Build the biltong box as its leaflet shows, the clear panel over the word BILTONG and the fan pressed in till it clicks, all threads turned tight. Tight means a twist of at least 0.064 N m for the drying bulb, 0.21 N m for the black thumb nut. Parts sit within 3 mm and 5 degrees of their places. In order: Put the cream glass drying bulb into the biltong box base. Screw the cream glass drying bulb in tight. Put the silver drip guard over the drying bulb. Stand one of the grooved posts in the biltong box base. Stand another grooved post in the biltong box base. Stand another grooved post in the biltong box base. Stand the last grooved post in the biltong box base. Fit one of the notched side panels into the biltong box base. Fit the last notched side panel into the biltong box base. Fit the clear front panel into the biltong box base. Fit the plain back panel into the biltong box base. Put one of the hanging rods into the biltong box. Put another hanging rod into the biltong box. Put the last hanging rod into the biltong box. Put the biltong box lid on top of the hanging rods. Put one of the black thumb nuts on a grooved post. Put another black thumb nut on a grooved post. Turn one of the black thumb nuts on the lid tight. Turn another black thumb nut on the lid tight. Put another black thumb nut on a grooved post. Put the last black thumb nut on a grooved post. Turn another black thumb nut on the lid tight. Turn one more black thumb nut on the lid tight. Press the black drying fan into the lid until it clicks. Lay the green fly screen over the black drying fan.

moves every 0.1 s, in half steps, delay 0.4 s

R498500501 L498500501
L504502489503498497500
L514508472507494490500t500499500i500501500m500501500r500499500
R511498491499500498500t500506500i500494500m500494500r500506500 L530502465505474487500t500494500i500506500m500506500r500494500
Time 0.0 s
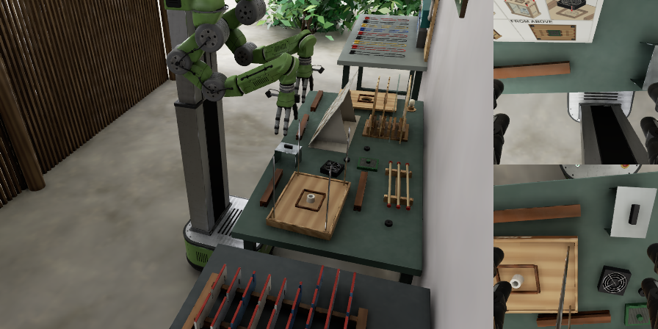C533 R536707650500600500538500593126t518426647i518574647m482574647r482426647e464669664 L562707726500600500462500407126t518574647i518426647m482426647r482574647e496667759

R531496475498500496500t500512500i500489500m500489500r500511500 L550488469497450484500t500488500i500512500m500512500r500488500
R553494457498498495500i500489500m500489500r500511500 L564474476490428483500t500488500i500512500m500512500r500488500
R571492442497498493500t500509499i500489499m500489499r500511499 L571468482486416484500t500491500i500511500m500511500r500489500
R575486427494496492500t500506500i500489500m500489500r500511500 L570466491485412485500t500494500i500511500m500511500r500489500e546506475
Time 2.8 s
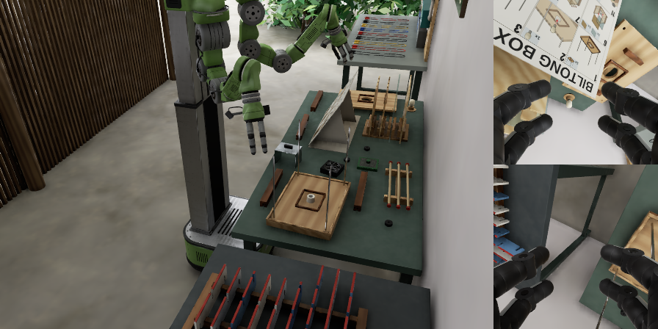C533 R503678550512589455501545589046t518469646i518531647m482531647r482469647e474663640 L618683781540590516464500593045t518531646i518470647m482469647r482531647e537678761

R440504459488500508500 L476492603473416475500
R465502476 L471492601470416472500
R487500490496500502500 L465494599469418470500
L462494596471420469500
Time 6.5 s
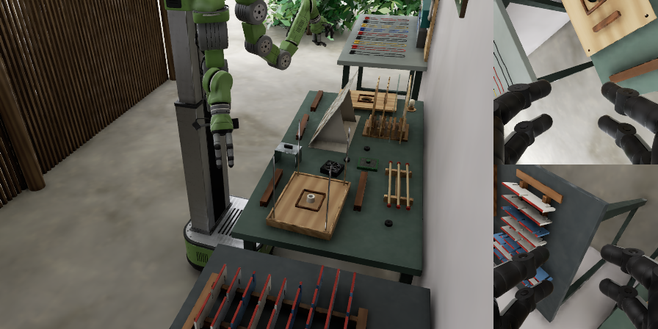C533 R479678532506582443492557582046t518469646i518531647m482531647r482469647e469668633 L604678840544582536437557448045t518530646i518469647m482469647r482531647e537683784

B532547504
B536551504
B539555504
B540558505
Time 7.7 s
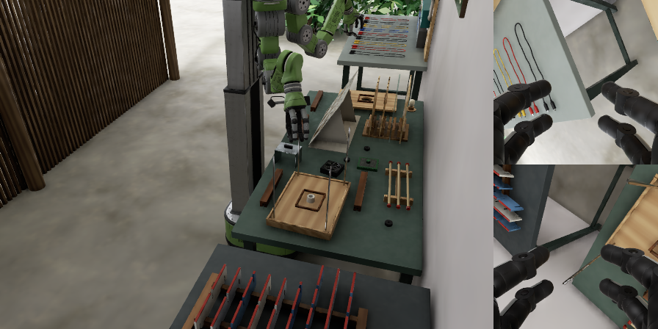C533 R542678571508582443489557581046t518469646i518531647m482531647r482469647e528668671 L657678883543582538438557446045t518530646i518469647m482469647r482531647e591683824

B526537503
B521530503
B516523502
B510515502
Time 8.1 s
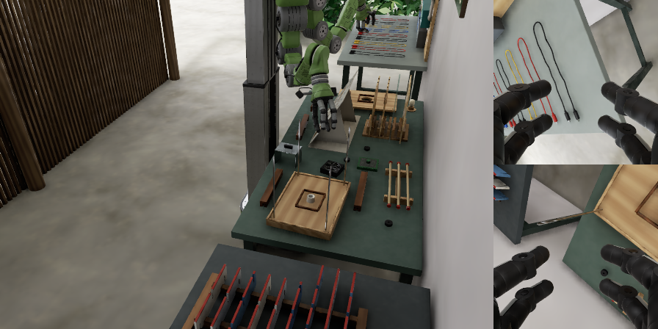C533 R567678587508582443488557581046t518469646i518531647m482531647r482469647e551668687 L677678900542582538439557445045t518530646i518469647m482469647r482531647e612683841

B505507500
hold
hold
hold
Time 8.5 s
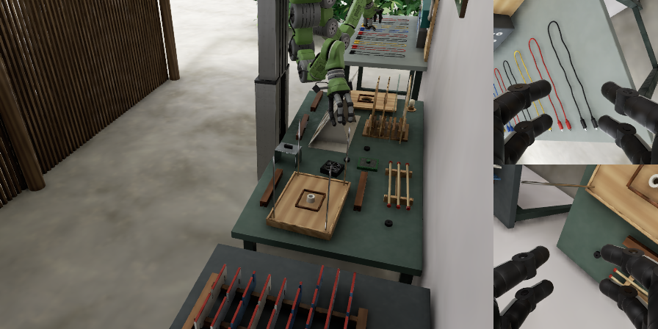C533 R581678597509582443487557581046t518469646i518531647m482531647r482469647e565668696 L689679911542582538439557444045t518530646i518469647m482469647r482531647e624683851

hold
hold
hold
hold
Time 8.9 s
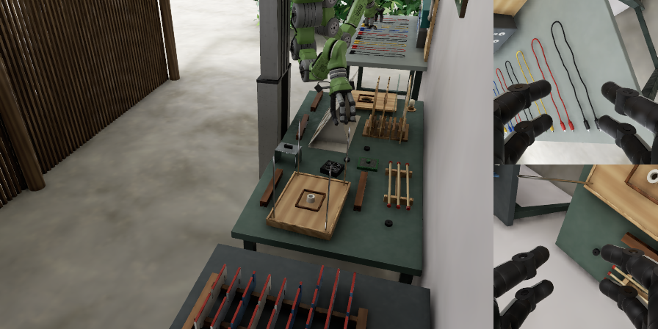C533 R582678598509582443487557581046t518469646i518531647m482531647r482469647e567668697 L690678912542582539440557444045t518530646i518469647m482469647r482531647e626683852

hold
hold
R498504499 L498502499
R498514500e500514500 L498514500e500514500
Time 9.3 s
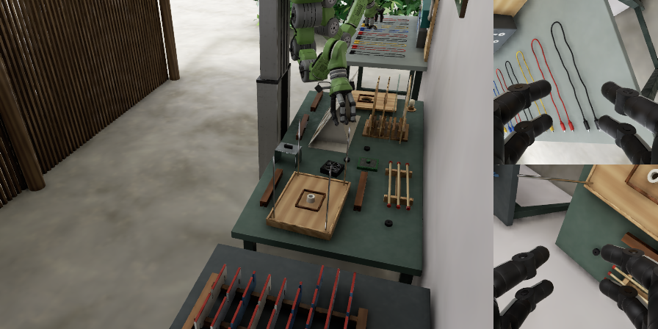C533 R583678598509582443487557581046t518469646i518531647m482531647r482469647e567668697 L690678911542582539440557444045t518530646i518469647m482469647r482531647e626683852

R500528500e500530500 L500528500e500530500
R499534502e500538500 L498534500e502538501
R498528500e500530500 L498528500e502530501
Re500516500
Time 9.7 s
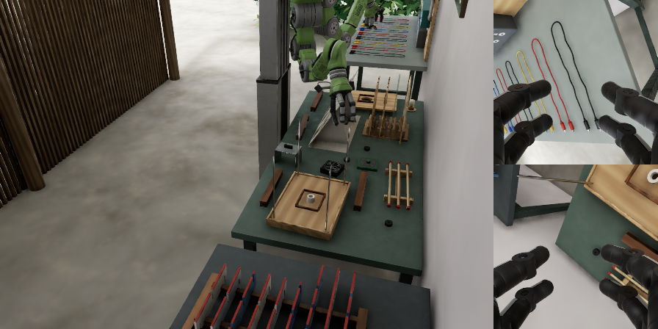C533 R582678598509582443487557581046t518469646i518531647m482531647r482469647e567668697 L690678912542582539440557444045t518530646i518469647m482469647r482531647e626683852

hold
hold
hold
hold
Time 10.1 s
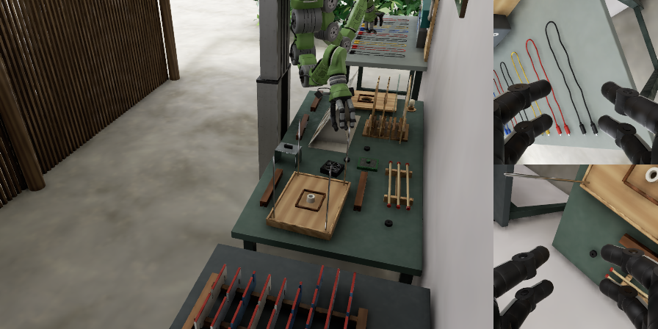C533 R583684598509582443487557581046t518469646i518531647m482531647r482469647e567674697 L690685911542582539440557444045t518530646i518469647m482469647r482531647e626690852

L506512480499506504500t500498501i500503500m500503500r500497500
L513526458500510510500t500496501i500506500m500506500r500495500
L522540435501516514500t500495500r500494500
L526548420500520518500t500499500i500502500m500502500r500498500
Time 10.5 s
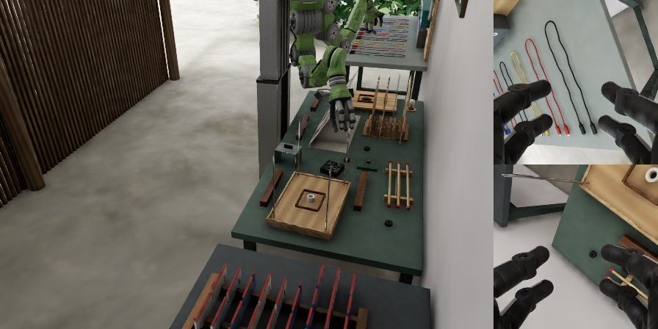C533 R582685598509582443487557581046t518469646i518531647m482531647r482469647e567675697 L690685912542582539440557444045t518530646i518469647m482469647r482531647e626690852

L530552411499524521500t500491498i500512497m500512497r500488497
R498500500 L530554409499524521500t500498500i500501500m500501500r500498500
L530556409498524519500t500493499i500509498m500509498r500491498
L530554411496526519500t500502501i500496501m500496501r500504501
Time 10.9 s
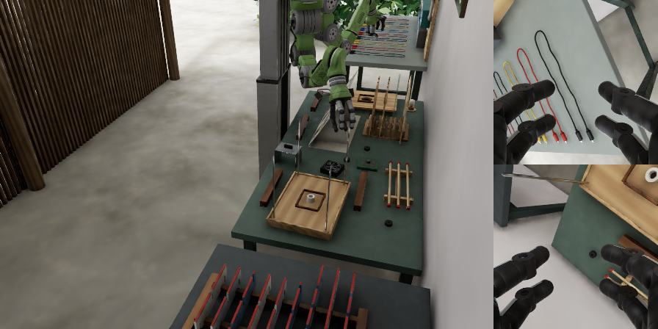C533 R582685598509582443487557581046t518469646i518531647m482531647r482469647e567675697 L693690904540584536433554449037t518527647i518474647m482474647r482527647e626692848

L530554411496526519500
L530554411496526517500
L532556408496526517500
L532554410494526518500
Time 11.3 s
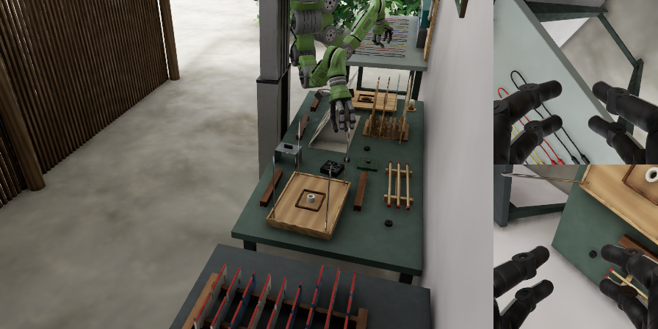C533 R583685598509582443487557581046t518469646i518531647m482531647r482469647e567675697 L699701885532590530418543461027t518522646i518479646m482479646r482521646e626694839

L530554409494526518500
L530552411493528516500
L530554411493528514500
L532554410493528514500
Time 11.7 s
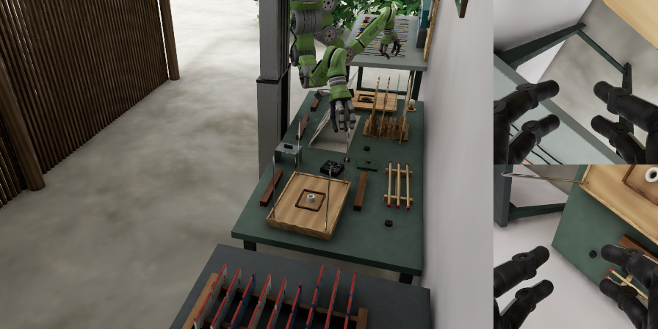C533 R583685598509582443487557581046t518469646i518531647m482531647r482469647e567675697 L706713866525594523408530477031t518524647i518477646m482477646r482524646e628695832

L532554408493528514500
L530554409491526512500
L530554411491526512500
L531552413490528511500
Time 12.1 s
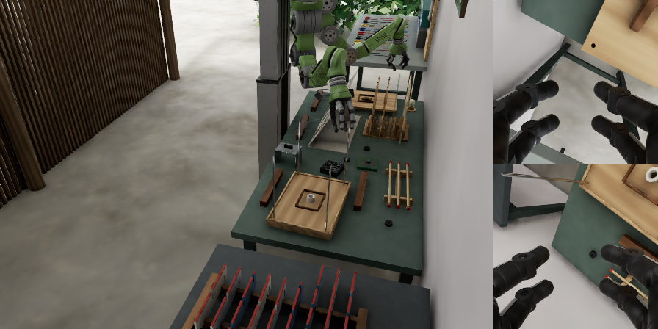C533 R583685598509582443487557581046t518469646i518531647m482531647r482469647e567675697 L712724847516597516402517494032t518524647i518476646m482476646r482524646e632695827

L531550413488528511500
L530548417488526509500
L523538433491520506500
L516528453493514504500
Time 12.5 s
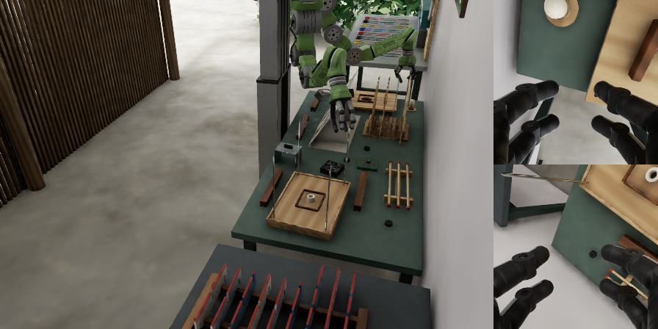C533 R583685597509582443487557581046t518469646i518531647m482531647r482469647e567675697 L718736828508599509401507513032t518524647i518476646m482476646r482524646e639693822

L509514477
L503502493
hold
L499498502
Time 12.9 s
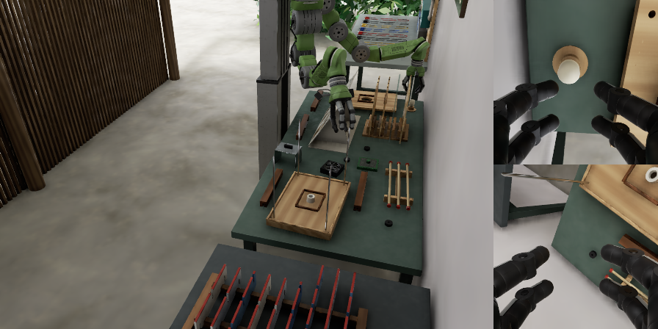C533 R583685597509582443487557581046t518469646i518531647m482531647r482469647e567675697 L724746811500600502405500530032t518524647i518476646m482476646r482524646e647688817

L499502502500502500500
L499516502
L497530503
L497540503
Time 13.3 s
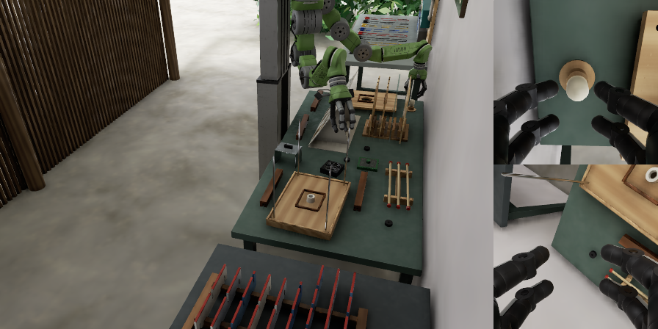C533 R582685597509582443487557581046t518469646i518531647m482531647r482469647e567675697 L725748807500600500405500533032t518524647i518476646m482476646r482524646e648687816

L497542505
L499538502
L497534503
L498518500
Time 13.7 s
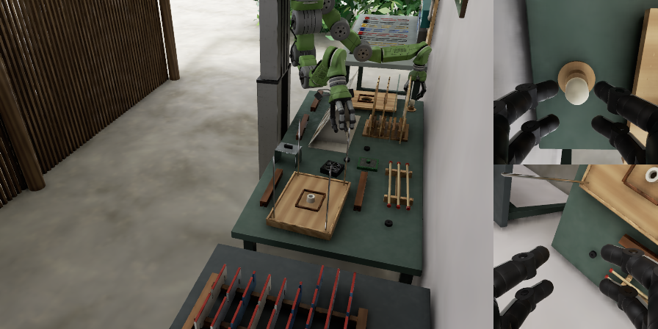C533 R582685597509582444487557581046t518469646i518531647m482531647r482469647e567675697 L725751807500600500406500534032t518524647i518476646m482476646r482524646e648687816

hold
hold
hold
Lt500494500i500505500m500505500r500495500
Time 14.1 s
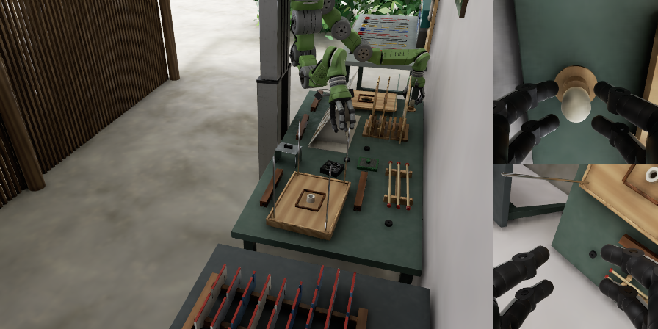C533 R582685597509582443487557581046t518469646i518531647m482531647r482469647e567675697 L725760808499600500406499534032t518524647i518476646m482476646r482524646e649687816

hold
Lt500494500
Lt500494500i500505500m500505500r500495500
Lt500494500i500505500m500505500r500495500
Lt500494500i500505500m500505500
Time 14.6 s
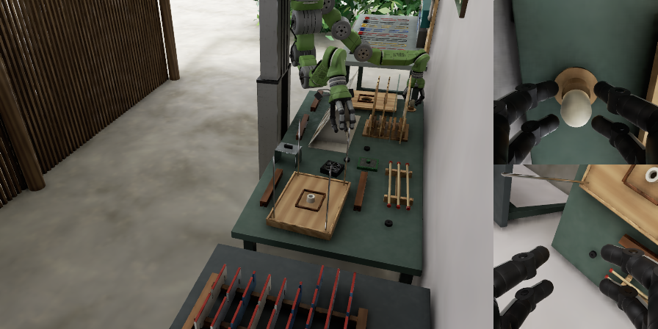C533 R582685597509582444487557581046t518469646i518531647m482531647r482469647e567675697 L725760808500600500406500533030t518523647i518477646m482477646r482523646e649687816

Lt500494500i500505500m500505500r500495500
Lt500494500i500505500m500505500r500495500
Lt500494500i500505500m500505500r500495500
Lt500495500i500505500m500505500r500495500
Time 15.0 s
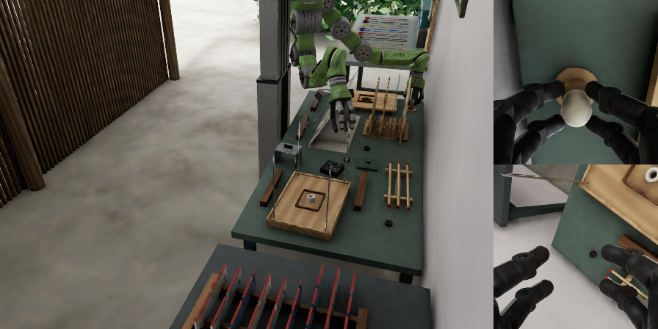C533 R583685597509582444487557581046t518469646i518531647m482531647r482469647e567675697 L725761808500600500406500533016t518514647i518483647m482483647r482517646e649687816

Li500505500m500505500r500495500
Li500505500m500506500r500495500
L499500502i500506500m500506500r500494500
Lt500495498i500505498m500506498r500495498
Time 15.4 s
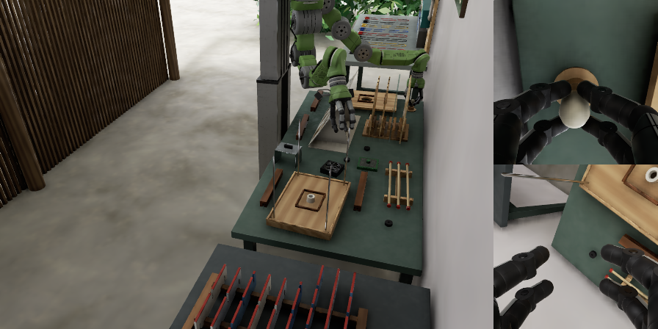C533 R582685597509582444487557581046t518469646i518531647m482531647r482469647e567675697 L725760808500600500406500533003t518508647i518488647m482488647r482512647e649687816

Lt500493497i500508496m500509496r500492496
Lt500494497m500507496r500494496
L498492500t499494497i500509496m500508496r500493497
L498476500t499494497r500493497
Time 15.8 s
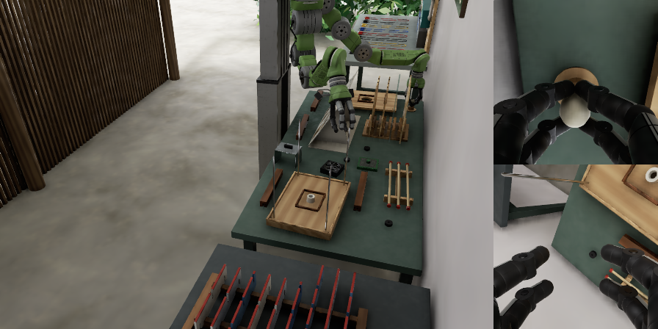C533 R582685597509582444487557581046t518469646i518531647m482531647r482469647e567675697 L725760808500600500406500534000t519506648i518491648m482491648r482509648e649687816

L500462502
L499454502
L499454502
L498458500
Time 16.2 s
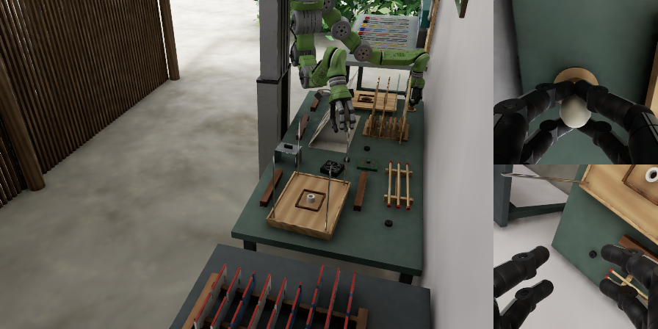C533 R583685597509582444487557581046t518469646i518531647m482531647r482469647e567675697 L725760808500600500406500533000t519505647i518492647m482493647r482507646e649687816

L498470500
hold
hold
hold
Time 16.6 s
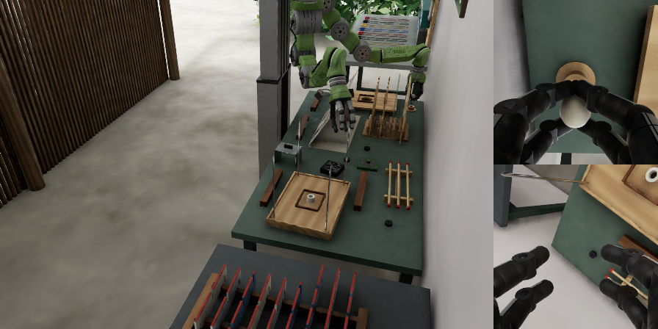C533 R582685597509582443487557581046t518469646i518531647m482531647r482469647e567675697 L725752808500600500406500533000t519505647i518492647m482493647r482507646e648688816

hold
L488478503496498499500
L476456504493496497500
L464432504491494496500
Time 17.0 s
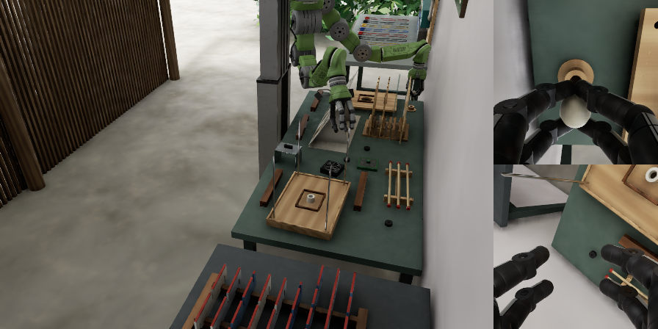C533 R582685597509582444487557581046t518469646i518531647m482531647r482469647e567675697 L725748808500600500406500533000t519505647i518492647m482493647r482507646e648687816

L455418502488494494500
L456406496490492492500
L458402487493492489500
L462402478495492487500
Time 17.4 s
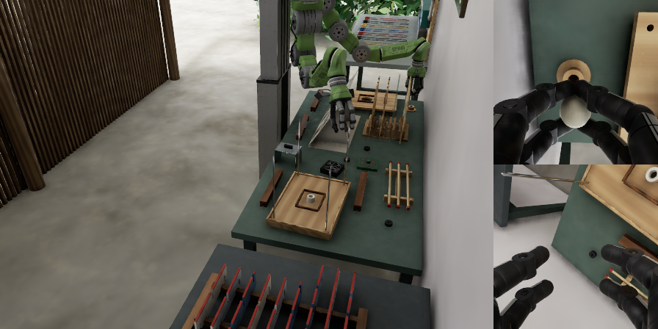C533 R583685597509582444487557581046t518469646i518531647m482531647r482469647e567675697 L723744808501600498405502532000t519505647i518492647m482493647r482507646e646689817

L464404469496492484500
L462406462498492482500
L458410454497494480500
L453416449495494481500
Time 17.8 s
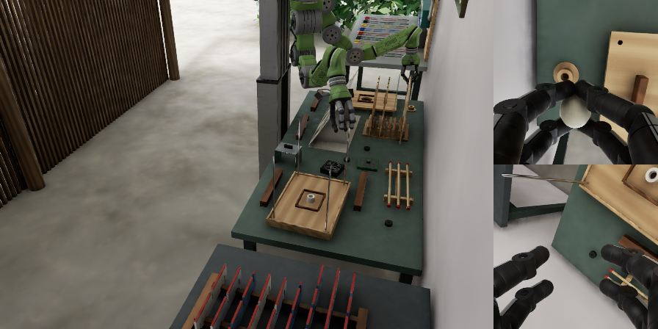C533 R582685598509582443487557581046t518469646i518531647m482531647r482469647e567675697 L714726807508599492404510527000t519505647i518492647m482493647r482507646e638692818

L448422444493492481500
L441430442490492482500
L437438441488494482500
L435446441484494483500
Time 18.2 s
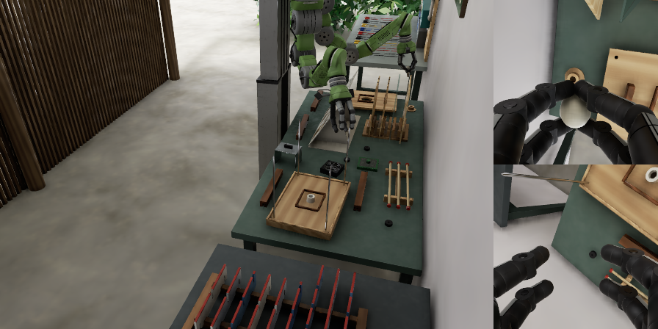C533 R583685597509582444487557581046t518469646i518531647m482531647r482469647e567675697 L707707799522597490405524522000t519505647i518492647m482493647r482507646e631690816

L436456445482494486500
L444466456485494489500
L460476468490496492500
L478488485
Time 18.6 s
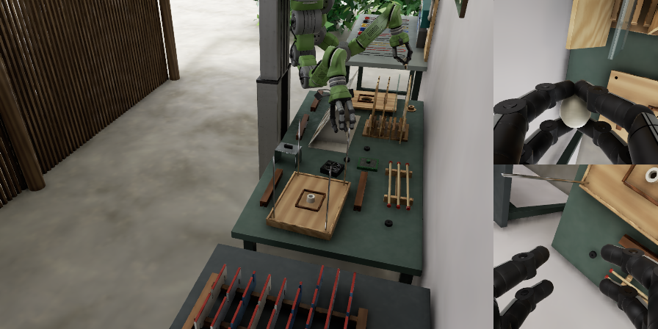C533 R582685597509582444487557581046t518469646i518531647m482531647r482469647e567675697 L696692787536592486409538515000t519505647i518492647m482493647r482507646e621688813

hold
hold
hold
L499498502498500500500
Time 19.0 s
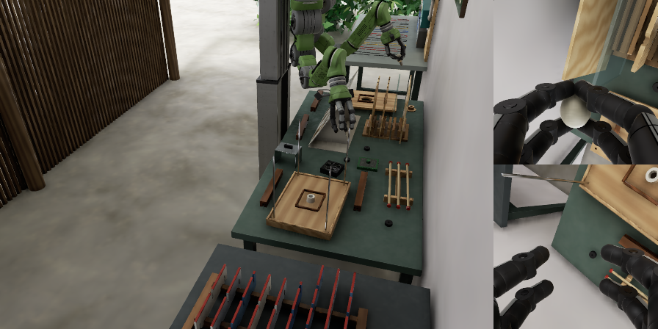C533 R582685597509582444487557581046t518469646i518531647m482531647r482469647e567675697 L686685778544587479412546508000t519505647i518492647m482493647r482507646e614690812

hold
B498499500
B491496500
B482491500
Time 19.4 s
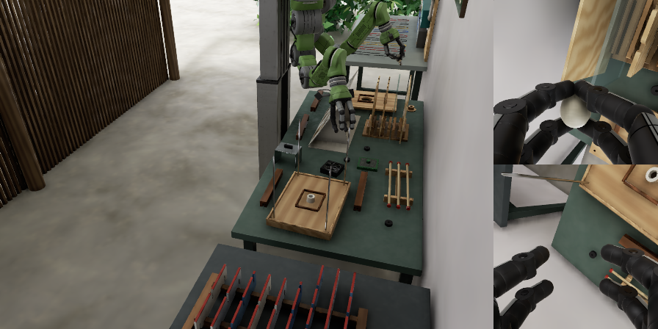C533 R583685597509582444487557581046t518469646i518531647m482531647r482469647e567675697 L684684777545587478412547507000t519505647i518492647m482493647r482507646e613690812

B472485500
B463480500
B454476501
B447473501
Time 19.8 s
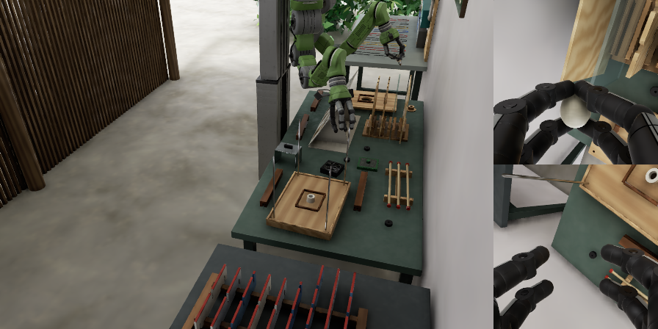C533 R582685597509582444487557581046t518469646i518531647m482531647r482469647e565675697 L684685776544587478412547507000t519505647i518492647m482493647r482507646e612690812

B443470501
B440468500
B438468500
L500500502 B437468500
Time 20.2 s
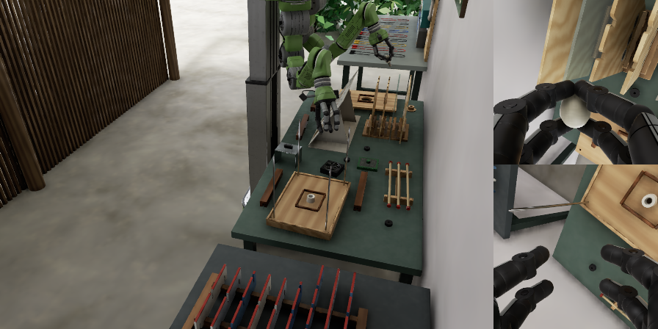C533 R569685596509582443487557581046t518469646i518531647m482531647r482469647e549675695 L670685775544587478412547507000t519505647i518492647m482493647r482507646e596690810

B438468501
B441469501
B445471500
B451475500
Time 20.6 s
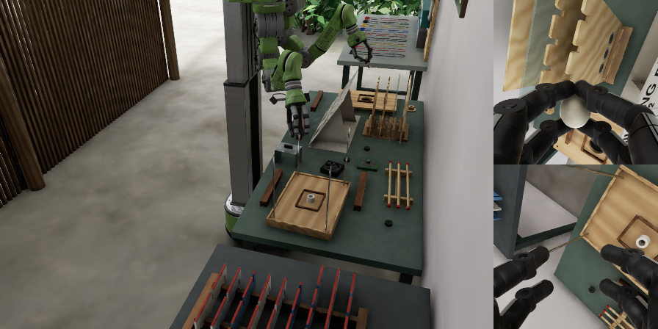C533 R538685591509582444487557581046t518469646i518531647m482531647r482469647e522675690 L640684770545587478412547506000t519505647i518492647m482493647r482507646e569690806

B459479500
B468483501
B477488500
B487494500
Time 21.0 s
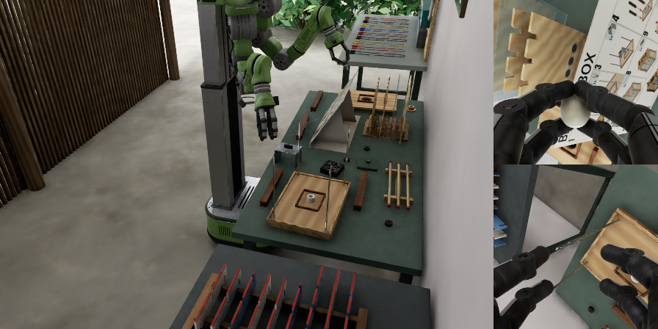C533 R511685587509582444487557581046t518469646i518531647m482531647r482469647e495675686 L612684766545587478412547506000t519505647i518492647m482493647r482507646e542690802

B495497500
B498494500
B495488500
B492481500
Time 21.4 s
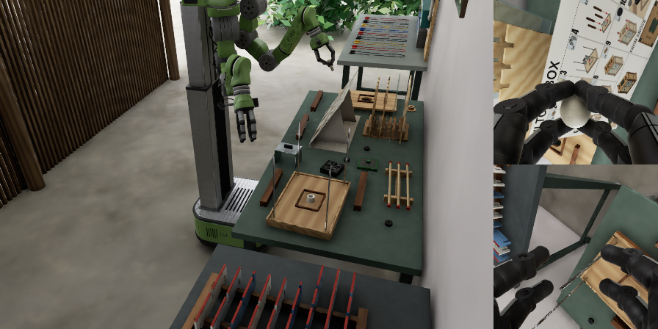C533 R495685584510582444487557581046t518469646i518531647m482531647r482469647e480675684 L596684764545586478412547506000t519505647i518492647m482493647r482507646e526690799

B488474500
B486467499
B483460499
B481455500
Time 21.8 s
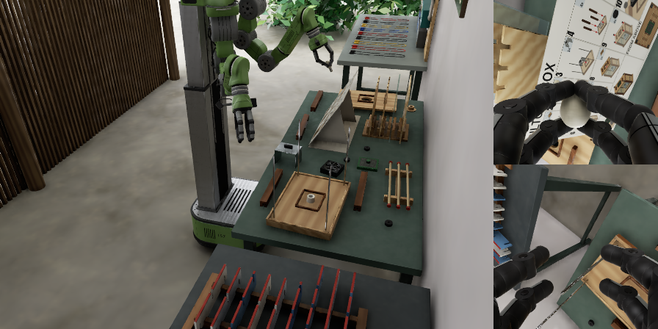C533 R494685583509582443487557581046t518469646i518531647m482531647r482469647e477675682 L595685763544587478412547506000t519505647i518492647m482493647r482507646e523690797

B478451500
B477447499
B475442499
B473439499
